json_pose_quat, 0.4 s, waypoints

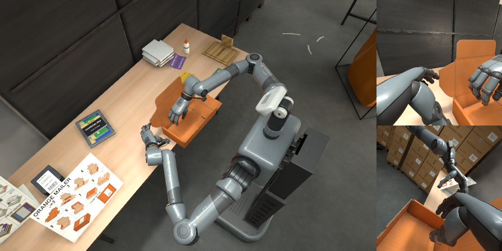R 521 29 1035, 3 17 -99, 15 97 17, 40, tips 17 19 124, 26 75 125, 6 75 125, -15 75 121. L 558 179 1064, 11 -64 -76, -97 10 -22, 96, tips 17 16 120, 29 -110 121, 6 -111 122, -18 -111 119. Base. Camera 11 598 2237, 32 -40 -86, -82 -57 -4
{"right": {"position": [0.521, 0.029, 1.035], "rotation": [0.007, 0.076, 0.993, 0.085], "gripper": 0.040, "thumb": [0.017, 0.019, 0.124], "index": [0.026, 0.075, 0.125], "middle": [0.006, 0.075, 0.125], "ring": [-0.015, 0.075, 0.121]}, "left": {"position": [0.558, 0.179, 1.064], "rotation": [0.174, 0.599, -0.722, 0.299], "gripper": 0.096, "thumb": [0.017, 0.016, 0.120], "index": [0.029, -0.110, 0.121], "middle": [0.006, -0.111, 0.122], "ring": [-0.018, -0.111, 0.119]}, "base": [0.000, 0.000, 0.000]}

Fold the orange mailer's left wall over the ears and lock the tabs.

{"right": {"position": [0.511, -0.059, 1.038], "rotation": [-0.076, 0.180, 0.969, 0.150], "gripper": 0.045, "thumb": [0.017, 0.016, 0.124], "index": [0.026, 0.077, 0.125], "middle": [0.006, 0.078, 0.125], "ring": [-0.015, 0.077, 0.121]}, "left": {"position": [0.547, 0.177, 1.064], "rotation": [0.136, 0.512, -0.814, 0.237], "index": [0.030, -0.108, 0.122], "middle": [0.006, -0.110, 0.123], "ring": [-0.018, -0.109, 0.119]}}
